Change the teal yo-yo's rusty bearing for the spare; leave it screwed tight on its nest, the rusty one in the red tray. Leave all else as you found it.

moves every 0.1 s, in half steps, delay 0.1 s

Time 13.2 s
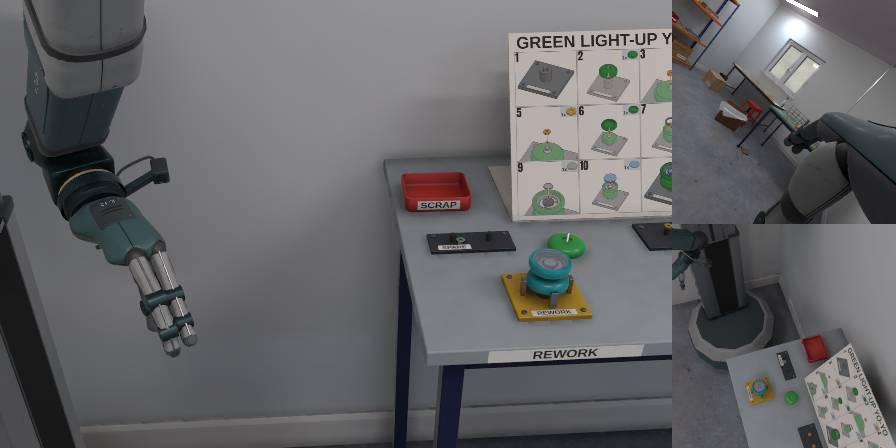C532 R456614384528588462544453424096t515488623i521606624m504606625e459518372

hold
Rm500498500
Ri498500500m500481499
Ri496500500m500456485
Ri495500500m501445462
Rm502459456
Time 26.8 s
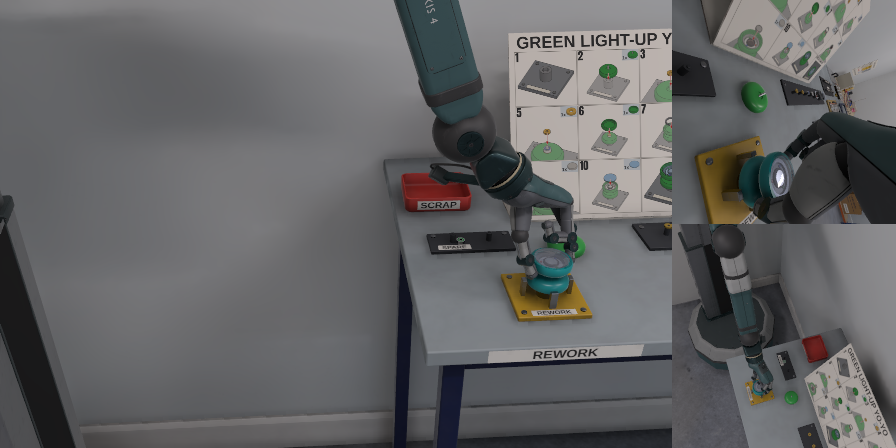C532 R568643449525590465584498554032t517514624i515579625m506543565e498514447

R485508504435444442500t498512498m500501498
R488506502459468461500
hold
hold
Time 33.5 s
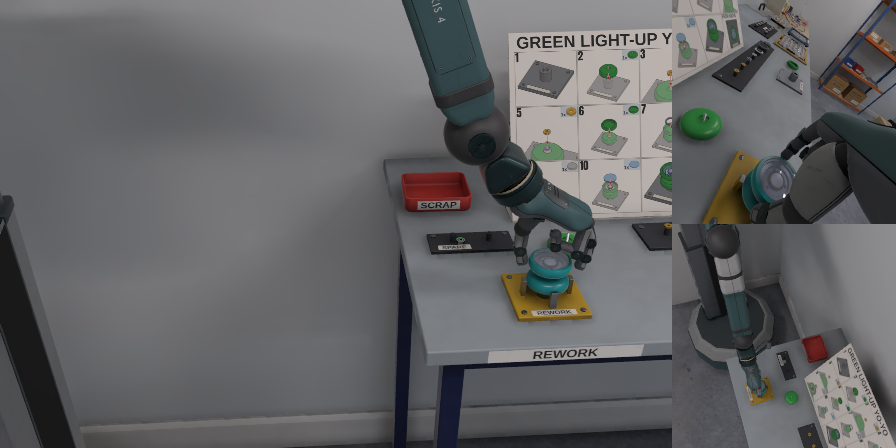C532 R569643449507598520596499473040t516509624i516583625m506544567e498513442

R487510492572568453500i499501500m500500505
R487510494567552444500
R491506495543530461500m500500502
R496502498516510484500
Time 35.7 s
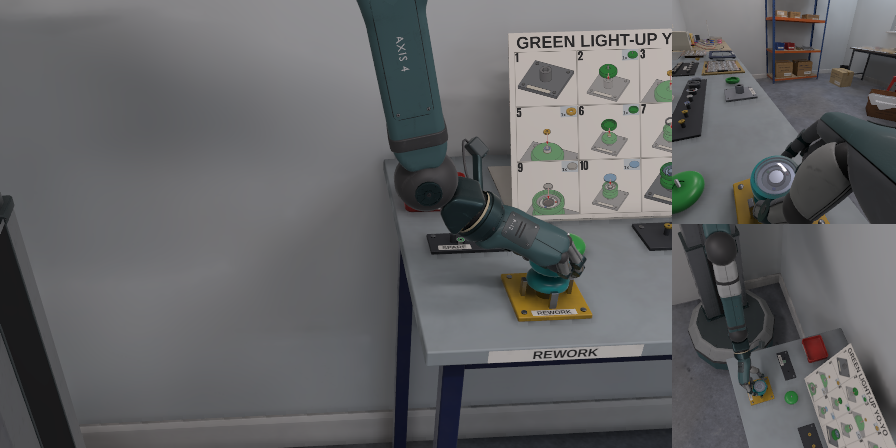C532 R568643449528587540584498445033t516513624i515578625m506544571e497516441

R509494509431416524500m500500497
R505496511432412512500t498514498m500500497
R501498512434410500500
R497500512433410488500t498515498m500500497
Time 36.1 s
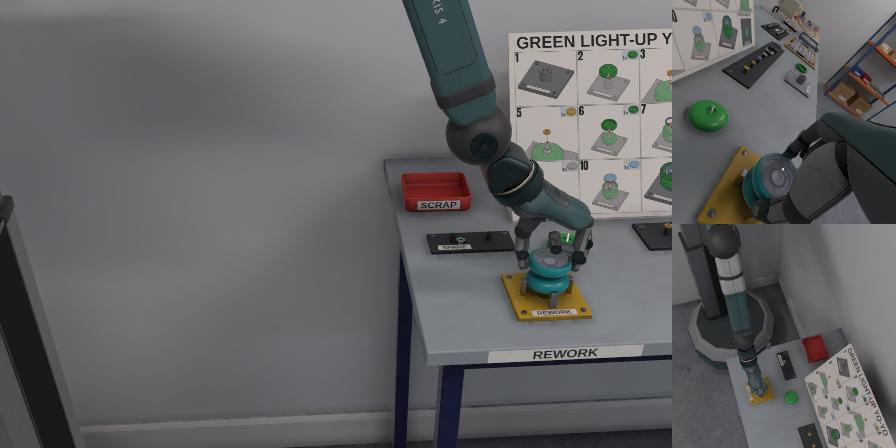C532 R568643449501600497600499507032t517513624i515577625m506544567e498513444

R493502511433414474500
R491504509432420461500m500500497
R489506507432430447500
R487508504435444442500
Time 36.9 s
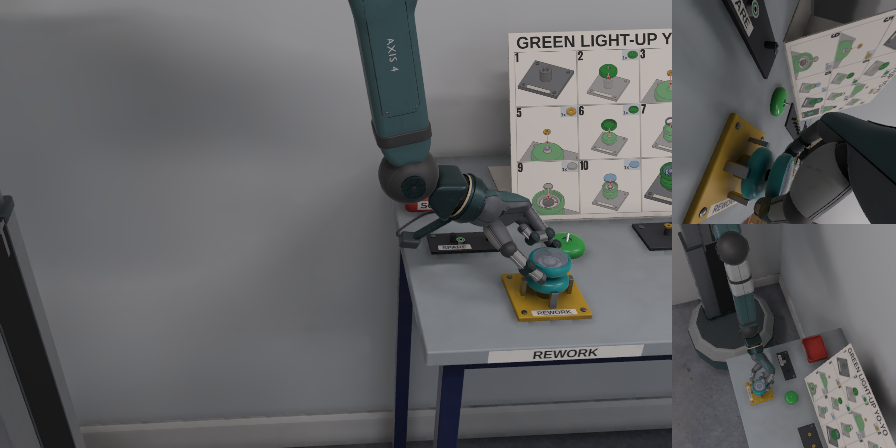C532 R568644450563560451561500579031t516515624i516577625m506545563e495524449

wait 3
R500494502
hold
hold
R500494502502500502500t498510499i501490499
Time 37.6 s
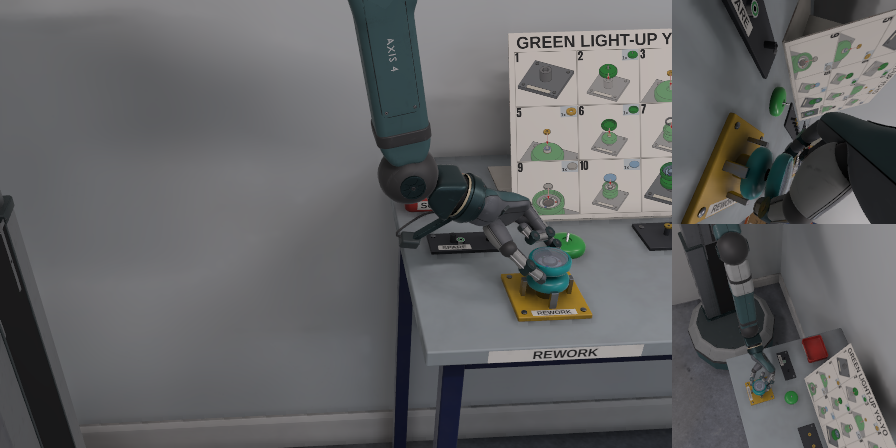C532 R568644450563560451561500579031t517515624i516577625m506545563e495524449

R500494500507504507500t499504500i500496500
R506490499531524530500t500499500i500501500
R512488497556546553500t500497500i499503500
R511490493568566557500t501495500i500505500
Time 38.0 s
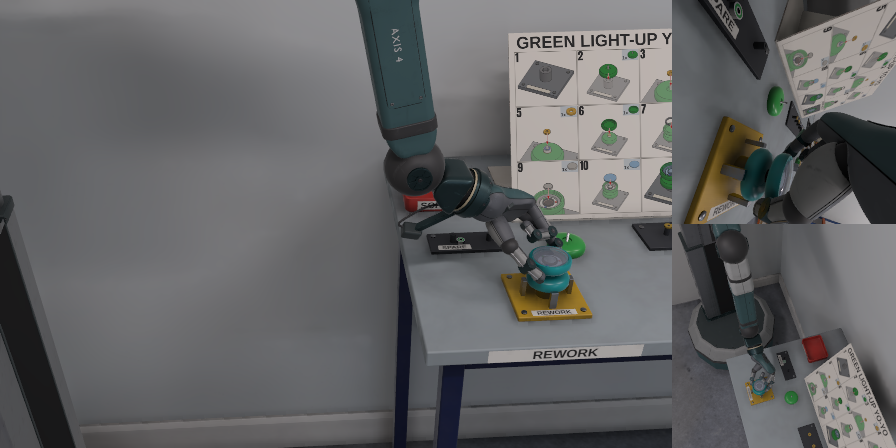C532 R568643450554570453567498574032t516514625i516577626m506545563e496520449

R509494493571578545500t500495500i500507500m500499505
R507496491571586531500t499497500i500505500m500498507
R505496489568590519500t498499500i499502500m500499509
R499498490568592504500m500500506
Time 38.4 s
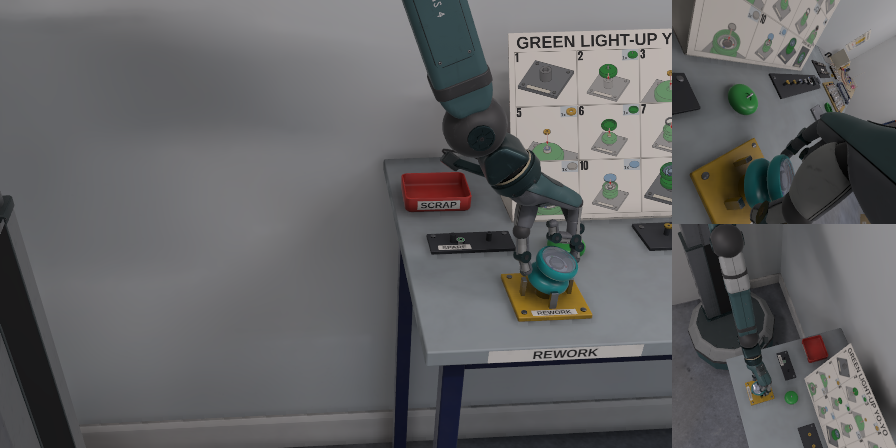C532 R569643449503599490599499517040t516508625i516585626m506543568e498512444

R495502489568590490500t499501500m500501504
R491504489569586478500
R489506489571578466500m500500502
R489510491572568453500m500500501
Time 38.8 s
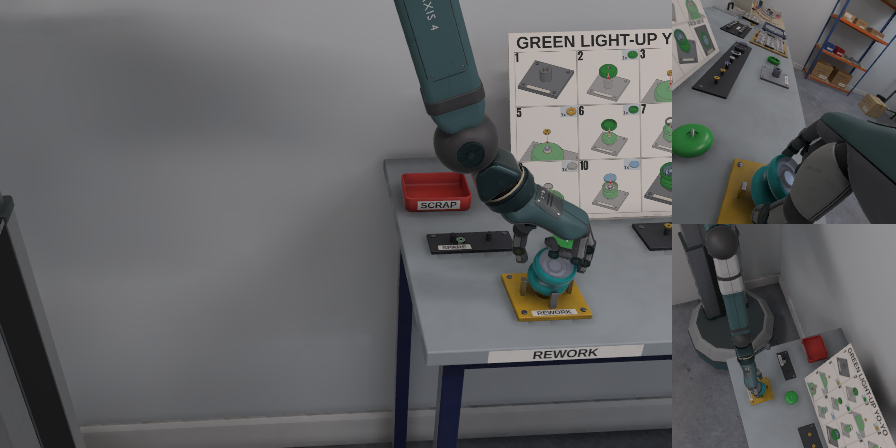C532 R568643449516594531591499458040t515509624i515585626m506544573e498514442

R487512492569554444500
R489506495543530461500
hold
hold
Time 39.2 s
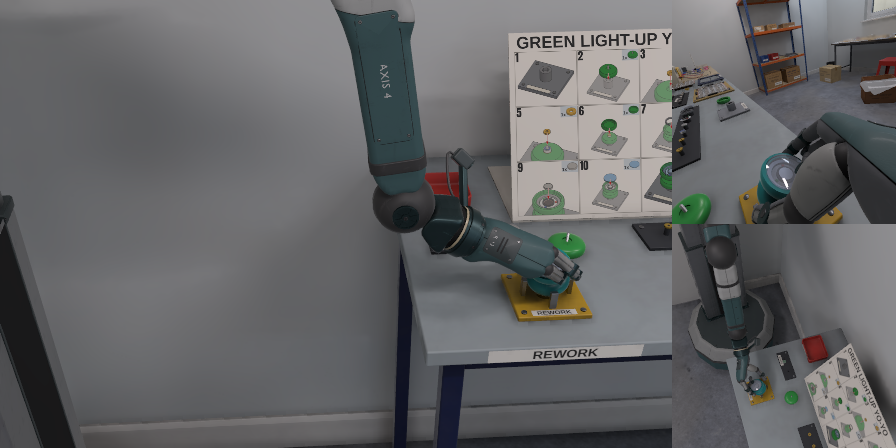C532 R567643448559560554567500426040t515509624i515585626m506544574e494529440

R500502500500500498500
hold
R500500500
hold
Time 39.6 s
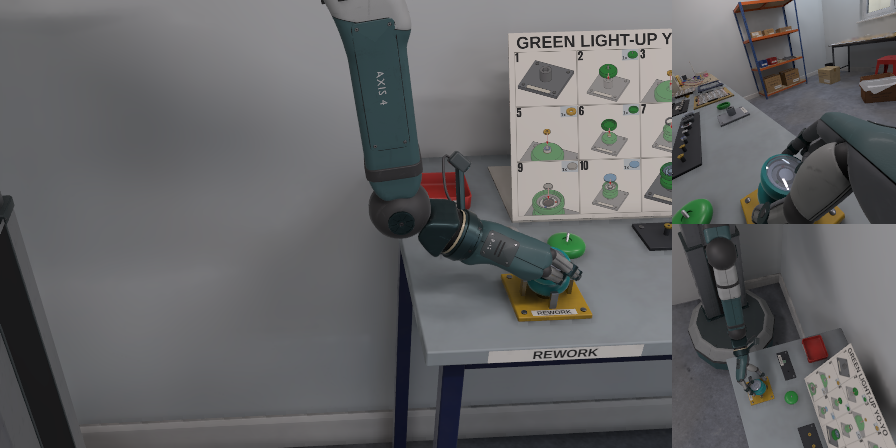C532 R567643448560559554567500426040t515509624i515585626m506544574e493529440

hold
R502502500m500500501
R502504500
hold
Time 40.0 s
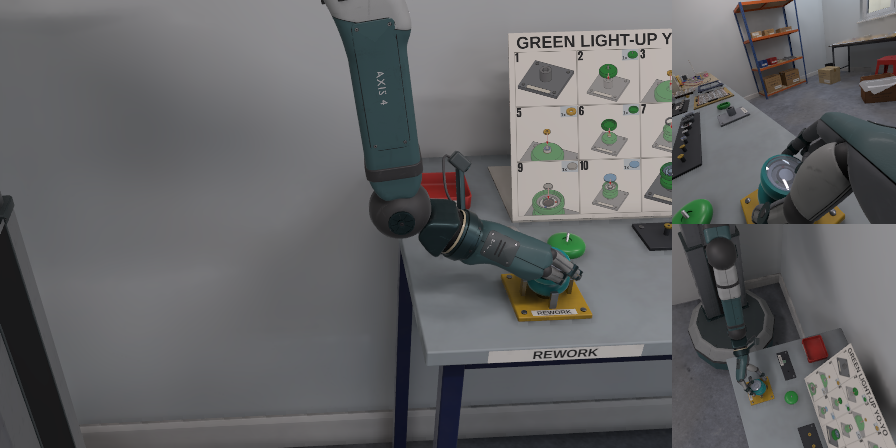C532 R568643448560559554567500426040t515509624i515585626m506544574e493529440

hold
R502504502500500502500t500504500i500496500
R502504502498498504500m500500501
R502502502495498505500t500504500i500496500
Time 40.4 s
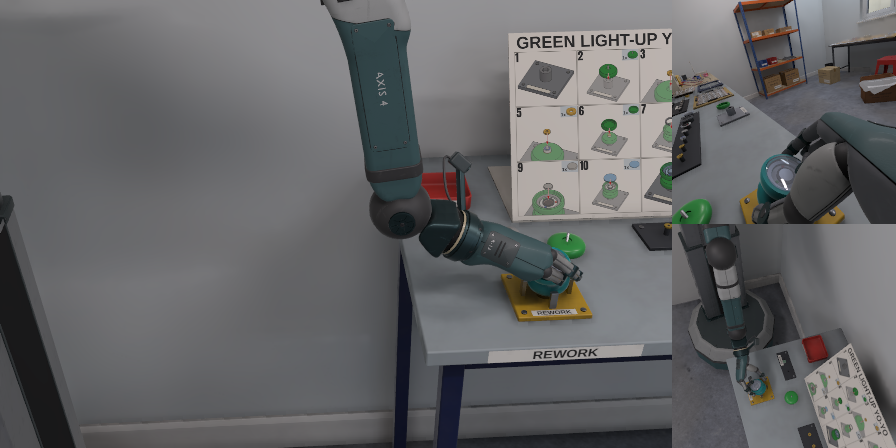C532 R568643448559560554567500426037t515511625i515583626m506543573e494529440

Rt500503500i500501500
R502502502498498504500t500503500i500501500
R504500502491494509500t500503500
R509496505466476528500t500504500
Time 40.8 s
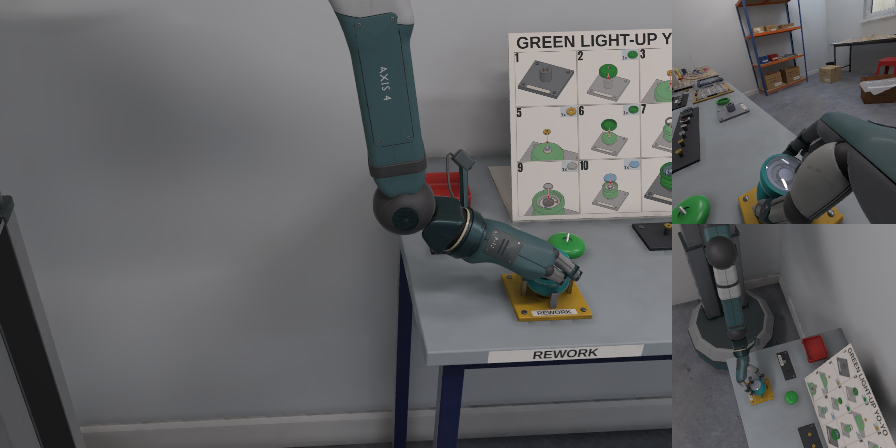C532 R568643448557563553568500427033t515514625i515582626m506543573e494528440

R513492508442454545500t500504500
R513492510432436548500t500504500
R509492509431426538500t500499500
R507492511431418524500t500502500i500496500m500500499
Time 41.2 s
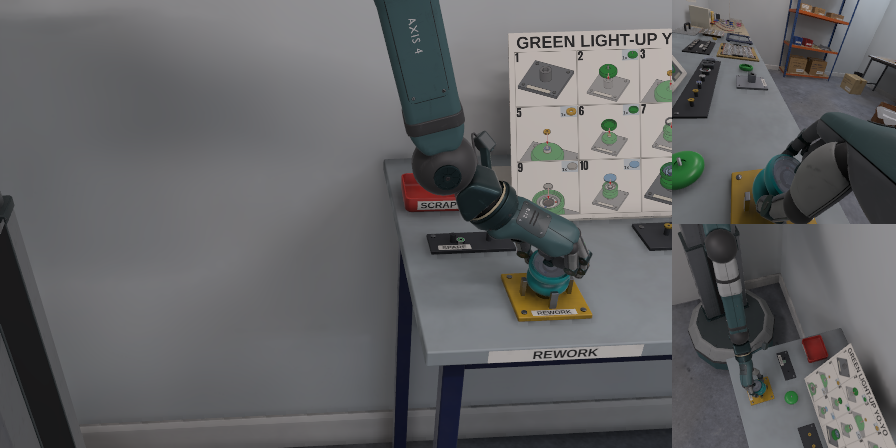C532 R569644449521591536588498452030t515518625i515582626m506543574e497516441

R504496513432410512500t501508499i501490499m500500497
R501500512434410500500t501513497i501486498
R497500512433410488500m500500497
R493502511433414474500t500513497i501487498m500500497
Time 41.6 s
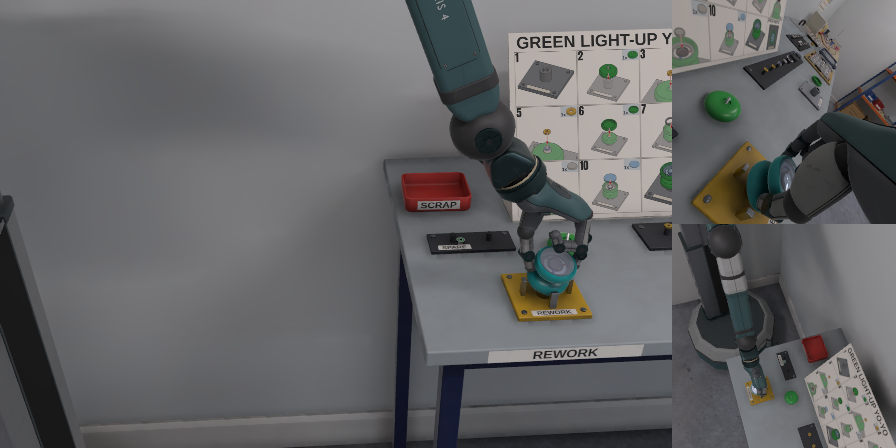C532 R569643449502600491599499516026t516520624i515579625m506543572e498513444

R489506509432420461500t500513498i501488499m500500497
R487510504432432449500t500513498m500500497
R487510504437444442500i501490499m500500497
R494506503461468459500t500513498i501490499m500500497
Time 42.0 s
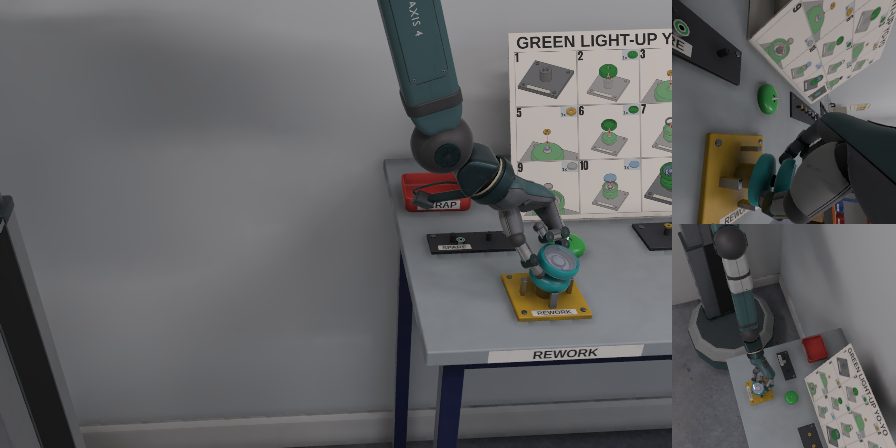C532 R568644450544578455572499570021t516523624i516574625m506544568e497518448

R500502502486490484500t500513498i500491498m500500497
Rt500510498m500500497
Rt501512498i501490498m500501498
Rm500501498
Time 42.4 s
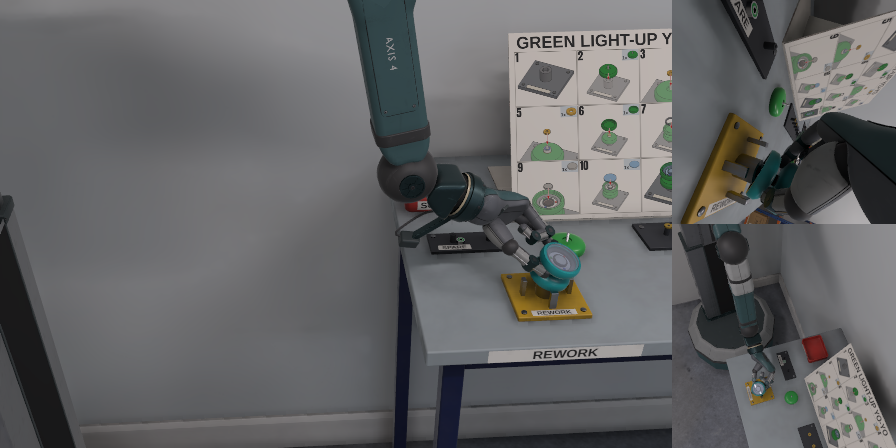C532 R567644450564559451561500579016t516526624i515570625m506544564e495524449

R502502502t500513497i501490498m500501499
R502504502t501514497
R502506500
R504506500
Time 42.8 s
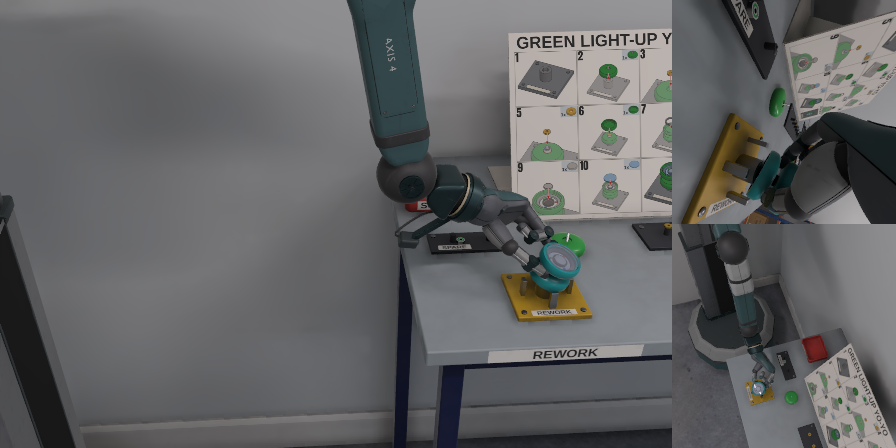C532 R567644450564559451561500579016t515526624i515570625m506545563e495525449

R504506502
R504508502
hold
R504506500
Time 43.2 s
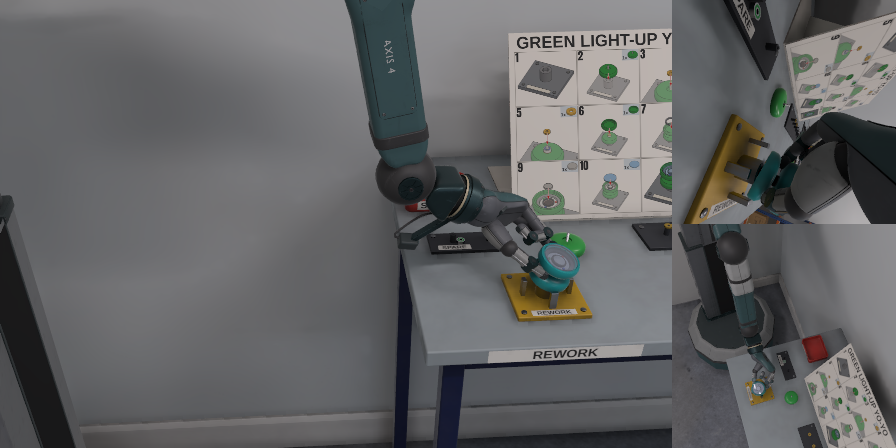C532 R567644450564559451561500579016t515526624i515569625m506545563e495525449

hold
hold
Rt502512497m500500501
R500502502t502505499i501496500m500499505
Rt501498500i500501500m500499509
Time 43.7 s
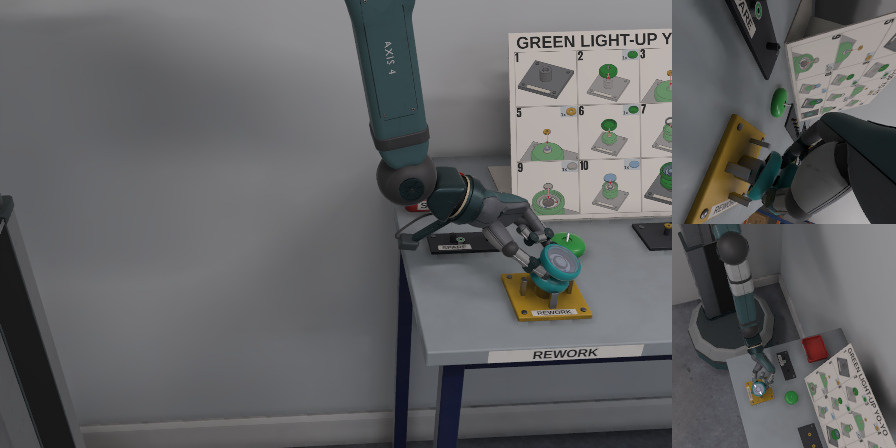C532 R567644450564559451561500579016t514527624i515569625m506545563e495525449

R498500504t501495500i500503500m500501507
Rt501495500i500503500m500500506
R496500503t501495500
R496502503500500500500i499502501m500499503
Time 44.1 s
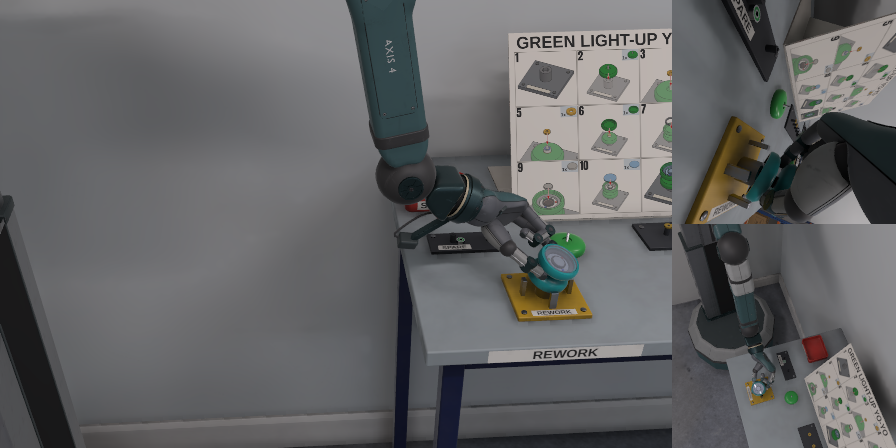C532 R567644450564560451561500579021t516522624i515572625m506544572e495525450

R496504503
R494504501t499498500i500499500
R494504501
R494504503t500499501
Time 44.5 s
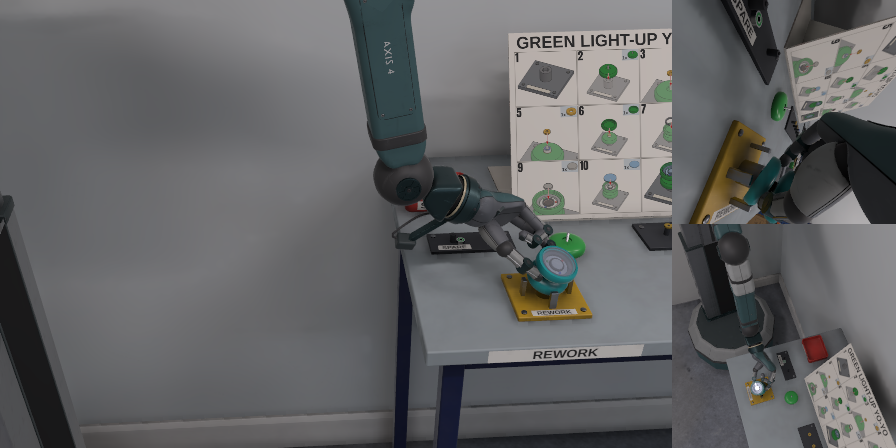C532 R566645451564559451561500579024t515520624i515574626m506543574e494525450

R496504503500500500500i500498500
Rt500505499i500495499m500500498
Rm500500497
Rt500505499m500500497
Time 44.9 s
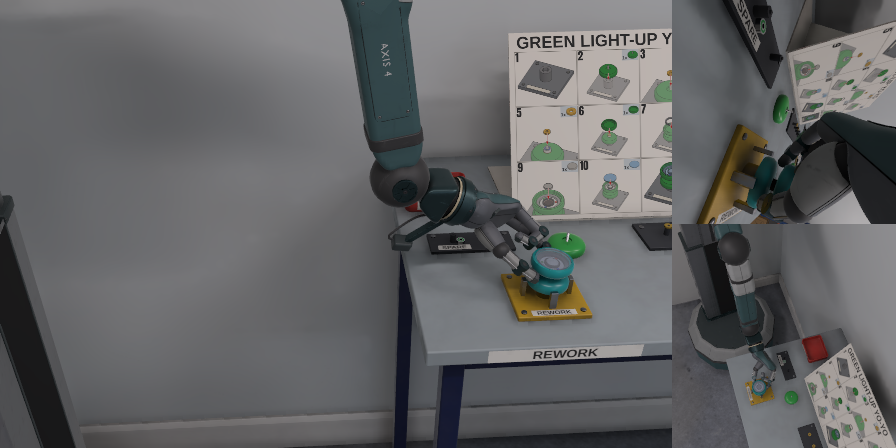C532 R565646452564560452560500580023t515520625i515572625m506543574e494526450

Rm500500497
R500500500m500500497
hold
Rt500501500i500500501
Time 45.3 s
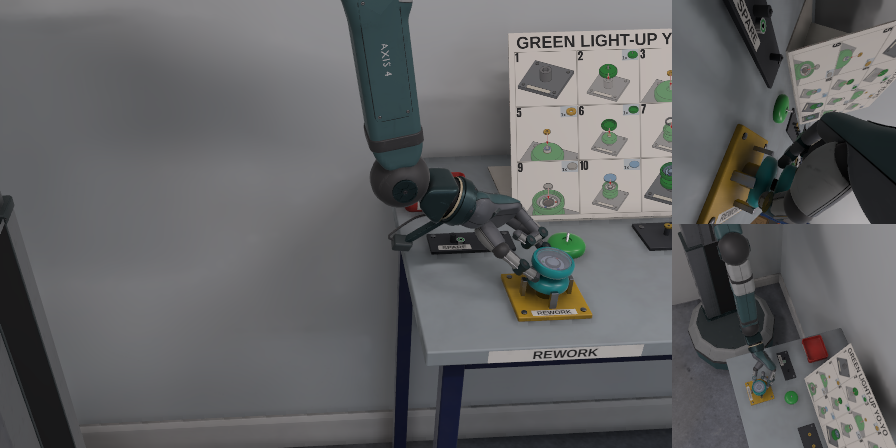C532 R565646452564560452561500580020t515522624i515570625m506543570e494526450

R500502500t500493501i500508501m500500502
R500504502t500484501i500517501m500499503
R498504502t500482500i500519500m500500505
hold
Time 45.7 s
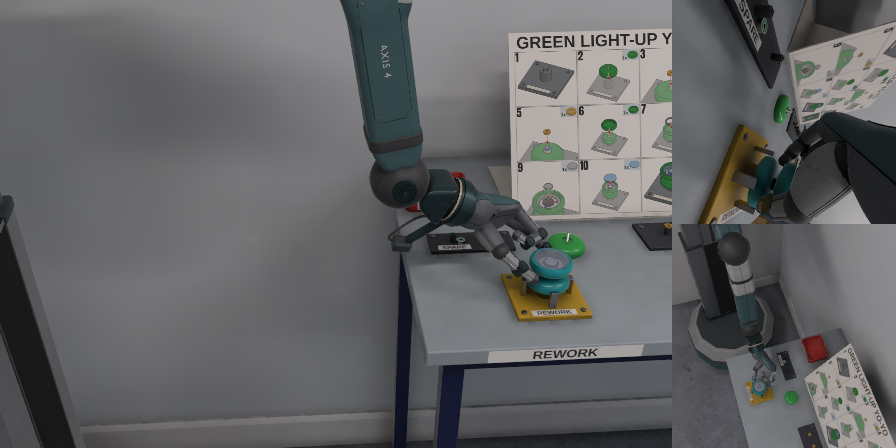C532 R565646452564560452560500580031t515515625i515578626m506543571e494526450

hold
R500500500
hold
hold
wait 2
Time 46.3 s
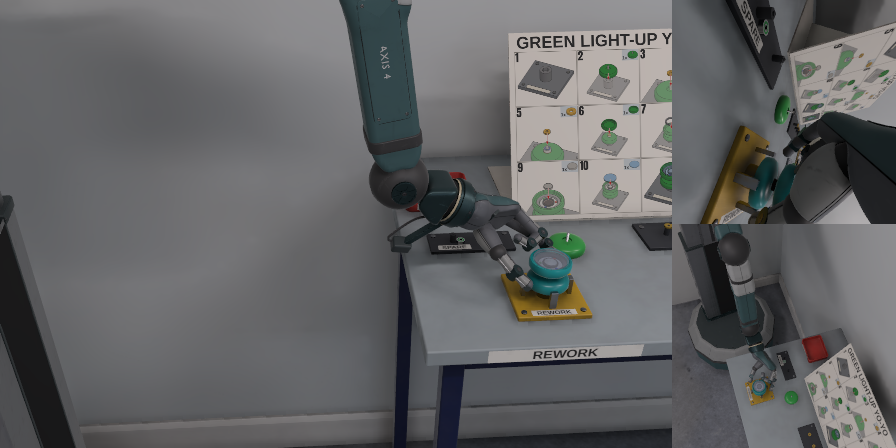C532 R565646452564560452560500580050t515502624i515591626m506543574e494526450

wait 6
R504496499t500501500i500501500
R508490497502502500500t500505500i500497500m500500499
R509488493t500502500i500498500m499500500
R509488493503504504500t500504500i500497500m500500499
R513486492525520527500t500499500i500499500m500500501
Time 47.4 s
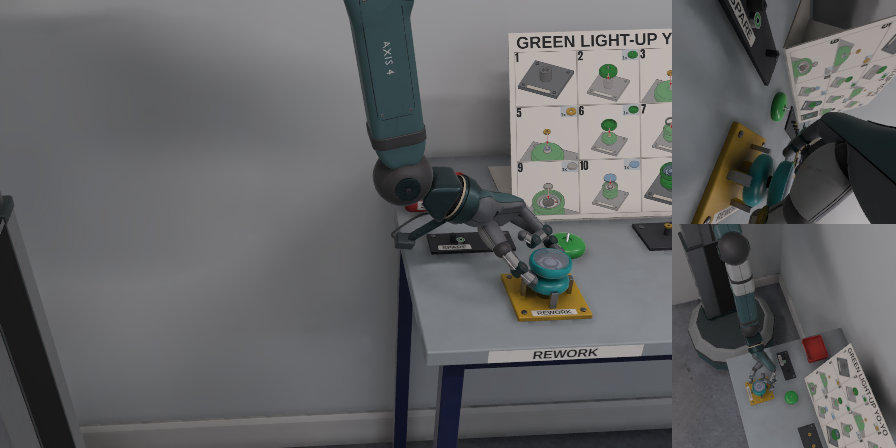C532 R567645451563561451562499579046t515505624i515589626m506543574e495524450

R517484492546540550500
R515486492556554551500t500499500
R513490494559564544500i500501500
R511494493560570534500
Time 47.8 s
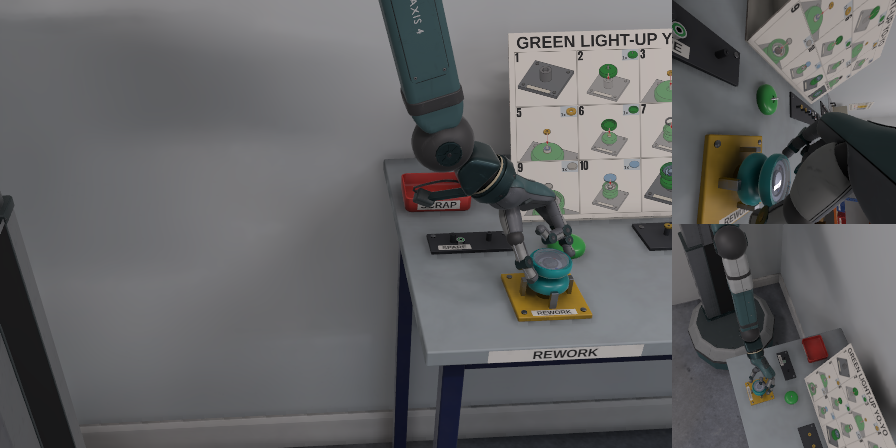C532 R568643450531587461580499560046t515505624i515588626m506543575e497514448

R507494493560576523500
R503498490559578513500
R501500490558580503500
R497502490557578493500
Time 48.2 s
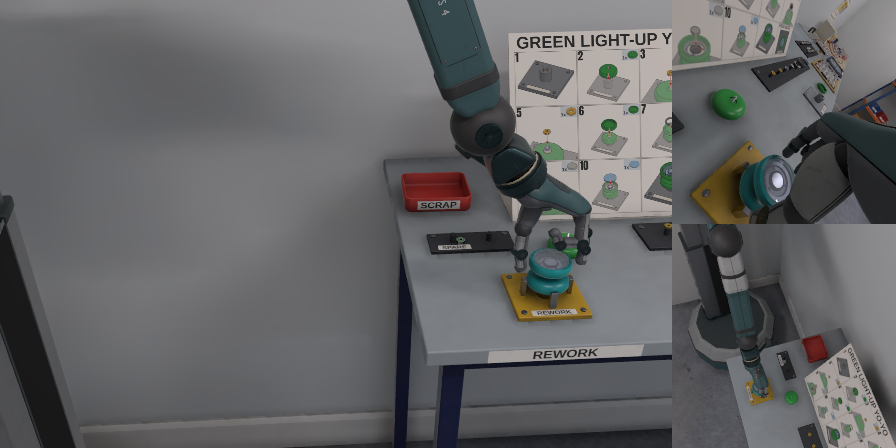C532 R569643449500600502600500500046t515505624i515589626m506543575e498513443

R493502489558576485500
R491504491559572475500
R491506491561566465500
R489510493562556455500
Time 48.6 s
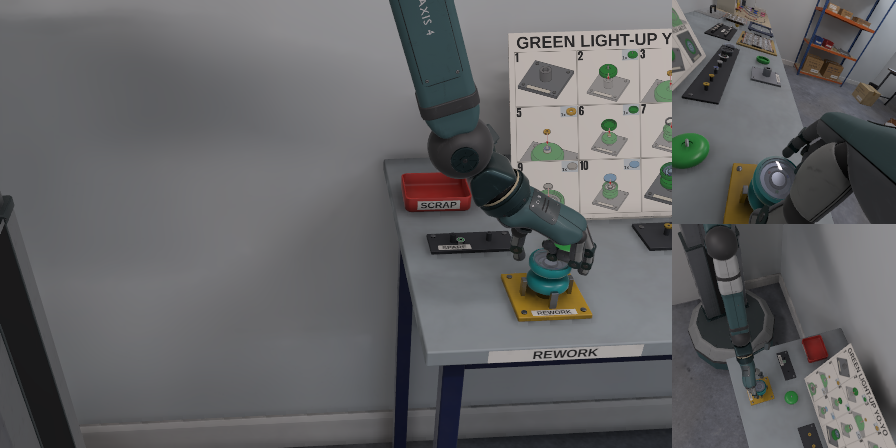C532 R568643449520591536587500451046t515505624i515589626m506543575e498515441

R489510495559544449500
R490506497536524466500
R496502498514508486500
hold
